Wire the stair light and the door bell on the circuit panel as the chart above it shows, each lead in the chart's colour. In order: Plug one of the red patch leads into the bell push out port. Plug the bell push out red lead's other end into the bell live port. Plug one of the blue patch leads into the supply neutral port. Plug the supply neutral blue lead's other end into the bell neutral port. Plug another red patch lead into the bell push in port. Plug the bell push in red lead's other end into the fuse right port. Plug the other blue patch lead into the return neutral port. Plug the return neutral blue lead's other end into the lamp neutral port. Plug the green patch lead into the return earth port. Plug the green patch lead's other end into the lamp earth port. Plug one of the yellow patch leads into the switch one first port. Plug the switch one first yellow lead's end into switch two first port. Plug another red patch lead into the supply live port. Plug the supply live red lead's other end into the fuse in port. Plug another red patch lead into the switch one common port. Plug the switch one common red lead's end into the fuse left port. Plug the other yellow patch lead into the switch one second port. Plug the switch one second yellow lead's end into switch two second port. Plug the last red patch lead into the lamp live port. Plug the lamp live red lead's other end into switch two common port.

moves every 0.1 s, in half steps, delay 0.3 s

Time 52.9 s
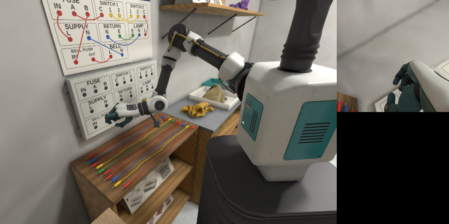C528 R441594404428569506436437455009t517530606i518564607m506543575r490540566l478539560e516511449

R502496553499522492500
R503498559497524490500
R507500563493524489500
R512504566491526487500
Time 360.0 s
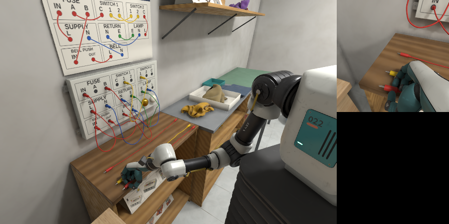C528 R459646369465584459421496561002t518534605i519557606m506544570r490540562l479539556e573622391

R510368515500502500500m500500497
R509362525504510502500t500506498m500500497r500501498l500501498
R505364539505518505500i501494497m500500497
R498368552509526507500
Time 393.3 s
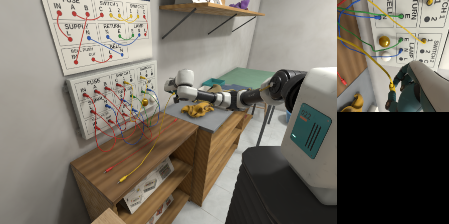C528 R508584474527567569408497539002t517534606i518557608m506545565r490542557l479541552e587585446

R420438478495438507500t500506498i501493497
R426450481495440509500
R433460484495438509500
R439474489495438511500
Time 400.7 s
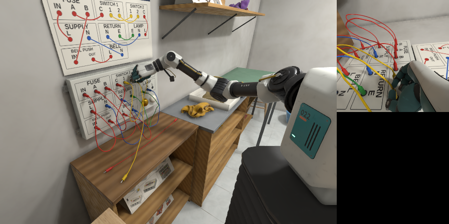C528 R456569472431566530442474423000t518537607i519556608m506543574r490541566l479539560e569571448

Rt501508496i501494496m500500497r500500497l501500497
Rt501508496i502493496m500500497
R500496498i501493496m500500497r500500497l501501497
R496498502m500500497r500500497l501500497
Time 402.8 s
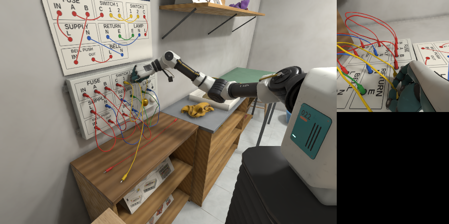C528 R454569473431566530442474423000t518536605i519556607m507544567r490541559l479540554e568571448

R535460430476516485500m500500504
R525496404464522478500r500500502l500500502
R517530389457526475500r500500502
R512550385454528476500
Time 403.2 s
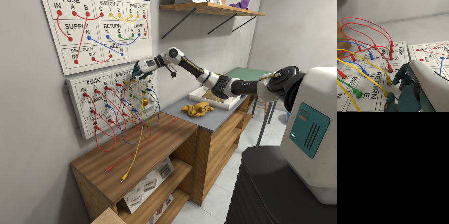C528 R459562469433569529439472425010t518529607i518565608m507544571r490540563l478539557e573568451

R509564386454530476500l501500501
R509572388456530479500
R511578393456528479500
R510582396456528481500
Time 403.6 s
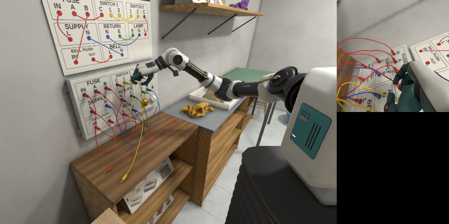C528 R464569445452586516421465449010t518530606i518565608m507544574r490540566l478539559e574577447

R510584398456528481500
R508588402458528481500
R505592404458528481500
R503598408460528481500
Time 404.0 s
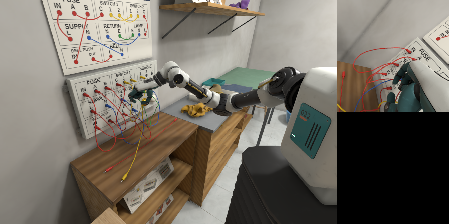C528 R466584426464593498410465474010t518530606i518565608m507544574r490540566l479539560e571590438

R500602411460528481500
R496604417460528481500
R489610424462528481500
R482612433466526482500
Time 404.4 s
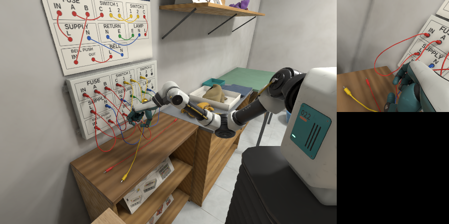C528 R467603406474594476403474502010t518530606i518565608m507544574r490540566l479539560e570608416

R474606451473520487500
R467592470483514492500
R467572492
R469552504498502500500
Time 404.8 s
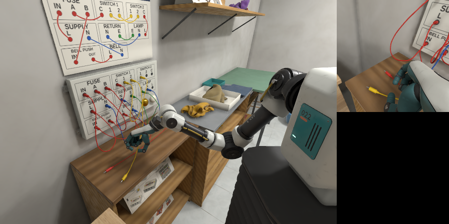C528 R465625390480587456404491526010t518530606i518565608m507544574r490540566l479539560e572618395

R483526506
hold
hold
R502496498
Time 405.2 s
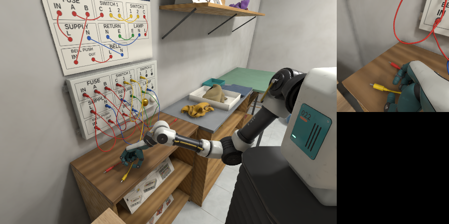C528 R458642387480584450405497532010t518530606i518565608m507544574r490540566l479539560e569618389

hold
R497500490
R493506473
R491512461
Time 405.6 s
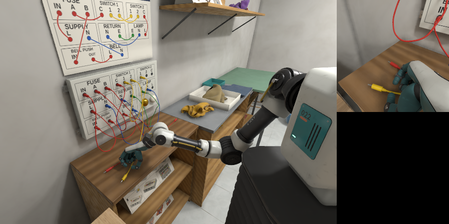C528 R457643387480584450405497532010t518530606i518565608m507544574r490540566l479539560e568617389

R489516456
R492518467
R496520479
R499516490
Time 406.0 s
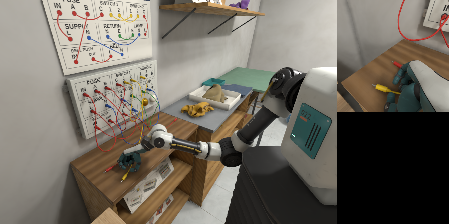C528 R455645382480584450405497532010t518530606i518565608m507544574r490540566l479539560e567617383

hold
hold
hold
hold
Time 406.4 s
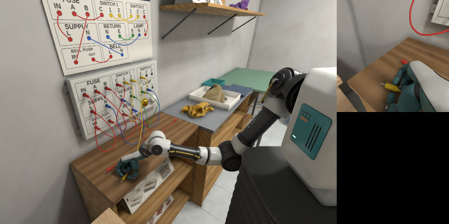C528 R454649378480584450405497532010t518530606i518565608m507544574r490540566l479539560e566617381

hold
R500498500t499500501
hold
R500500500
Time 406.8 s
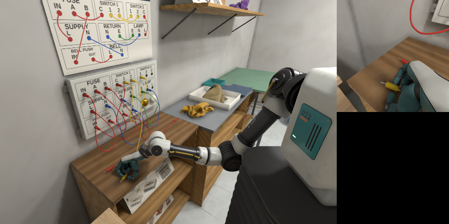C528 R454649378480584450405497532010t518530606i518565608m507544574r490540566l479539560e566617381

Rt499500501
hold
R500500498
Rt499500500
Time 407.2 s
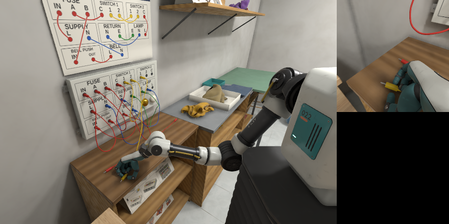C528 R454649379480584450405496532010t518529607i518565608m507544574r490540566l479539560e566617381

Rt499505500i500495500
hold
Ri501494500
Ri501494500
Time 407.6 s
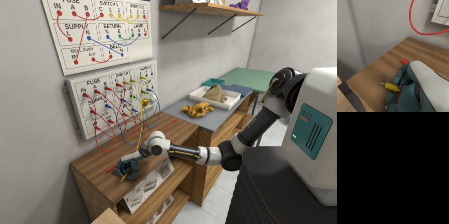C528 R454649379480584450405497532010t518530607i518564608m507544574r490540566l479539560e566617381

R502500498i501494500
Rt500498499i500499499
Rt500501499i501496498m500500499r500500499l500500499
Rt500505497i501494496m500500497r500500497l500500497
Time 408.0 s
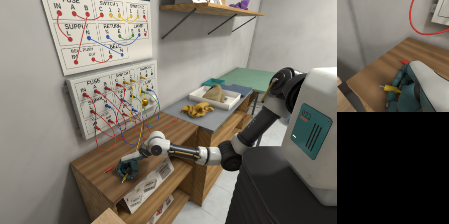C528 R454649379480584450405496532003t518534607i519558609m507544574r490540566l479539560e566617381

Rt500507498i501492497
Rm500500497r500500497l501500497
R502488496m500500497r500500497l501501498
R505472495m500500497l501501498
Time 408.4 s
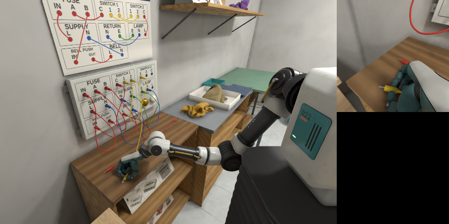C528 R454649379480584450405497532002t518534606i519556608m507544572r490540564l479539558e566617381

R511448493m500500497r500500497l500500498
R519426494498504500500t500504498i501495498m500500497l500500498
R529410509494512497500i501496498m500500497r500501497
R536398536489524493500l500501499
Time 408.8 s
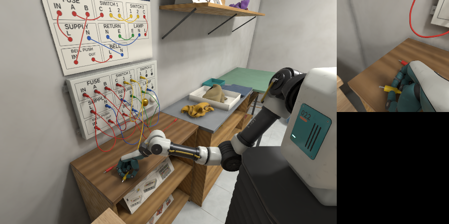C528 R455645378480584450405496532001t518534607i519555608m507544568r490540561l479540555e566618381

R541394563483534490500t500505498i501495497
R541394577479542489500i501494497m500500499r500501499l500501499
R538398585479544489500t500506497m500501498r500501499l500501499
R536400591479546487500i501493496r500501498
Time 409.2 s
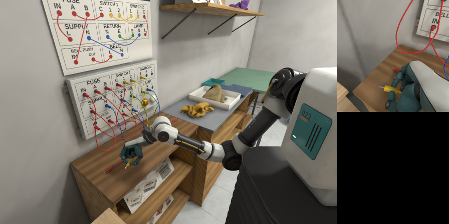C528 R461626385475582448411503546001t518534607i519556609m507544566r490541558l479541553e568618386

R533404595479546487500t501507496l500501499
R535404599479548487500m500500499r500501498
R532410601479548487500
R530412600479550489500
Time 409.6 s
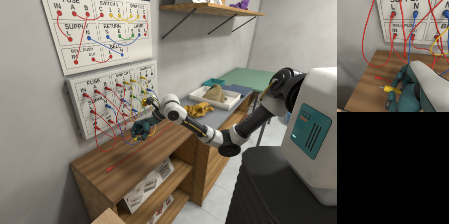C528 R467608400465577446428515568002t517534607i519555608m507545564r490542557l478542552e569615399

R530414604479552487500
R530416604479552487500
R529420608479552487500
R531424608479552489500
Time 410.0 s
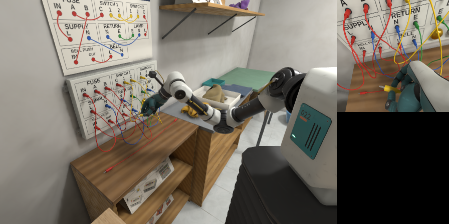C528 R473591421453572449457532584002t518534606i519555608m507545563r490543556l478542551e569603424

R531428610479552491500
R533434613479552491500
R532442617477552493500
R530452620476552495500
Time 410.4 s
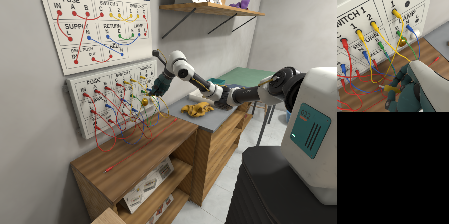C528 R479574447440569459496548587001t518534606i519555608m507545563r490543556l478542551e576576449

R522470623476552497500
R511490624476550499500
R495508614478542501500
R473520595484532502500
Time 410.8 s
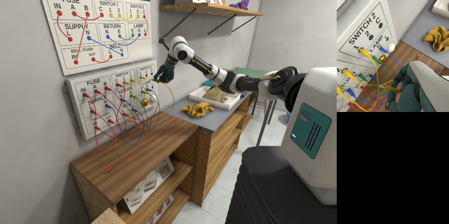C528 R485565472429565472528562573001t518534606i519555608m507545563r490543556l478542551e579563454

R456524563492520501500
R450518532
R461508509
R480500498504498500500
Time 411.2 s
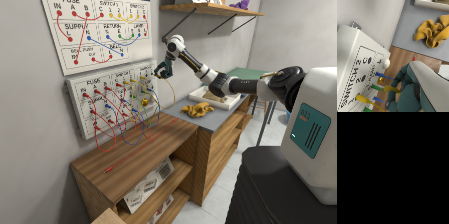C528 R482567492423561480542571557001t518534606i519555608m507545563r490543556l478542551e567565450

Rt500506497
R502496496502500500500t499504498i501495497r499500500
Rt499503499i501496498m500500502r500500502l501499501
Rr500499502l501499502
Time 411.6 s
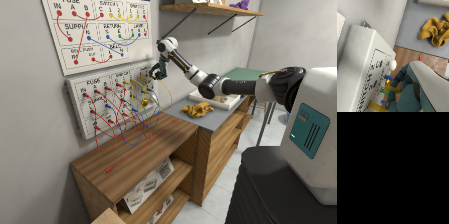C528 R475569495423561481543571556001t518534606i519555608m507545563r490543556l478542551e554564442

Rm500499503r500499502
Rr500499502
R504494496
R507494495
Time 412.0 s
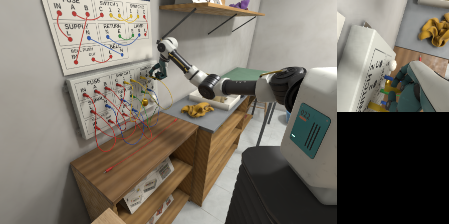C528 R475569495423561481543571556002t517534607i519556608m507545565r490542558l479541553e553564442

hold
hold
hold
R500496498496506496500
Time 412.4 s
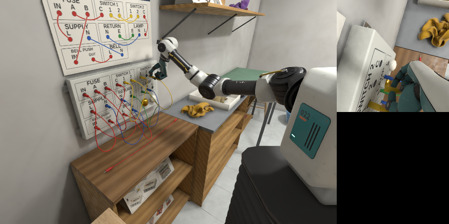C528 R476569495423561482543571556001t517534607i519556608m507544566r490541559l479541553e554564442

R498496500493512491500
R496496500493516489500
R498496500495514491500
R498496500497510494500
